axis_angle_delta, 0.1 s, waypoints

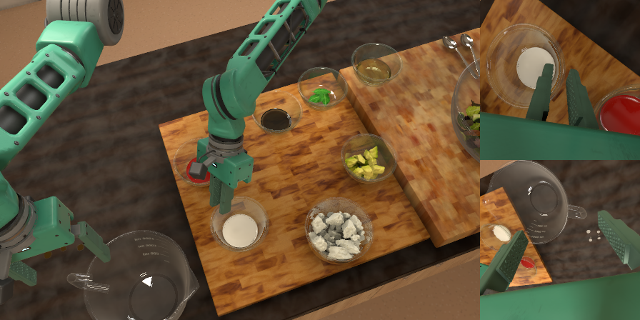R 422 -409 231, 11 9 -99, -7 -99 -10, 104. L 344 -155 57, 43 -28 -86, -87 -40 -30, 20. Camera 693 -210 862, -48 14 -87, 34 94 -3

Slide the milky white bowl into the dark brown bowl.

right position: 0.0 0.0 0.0
left position: 0.0 0.0 0.1; rotation: 0.66 0.39 -0.65 0.8; gripper: 0.0
